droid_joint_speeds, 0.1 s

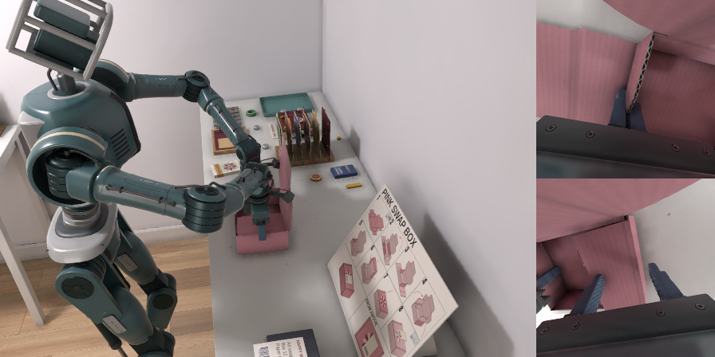R joints 80 26 -104 90 84 -62 67, 463 -58 86, 1 17 -98, -3 -98 -17, 69. L joints 73 31 -106 87 71 -63 61, 471 147 16, 7 0 -100, -3 -100 0, 3. Torso joints 467. Base. Camera 393 -1199 1027, 7 82 -56, 99 -13 -6

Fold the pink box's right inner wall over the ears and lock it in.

[0.00, -0.02, 0.00, -0.01, 0.00, 0.00, 0.00, 0.37, 0.00, 0.00, 0.00, 0.00, 0.00, 0.00, 0.00, 1.00, 0.000, 0.000, 0.000, 0.00]
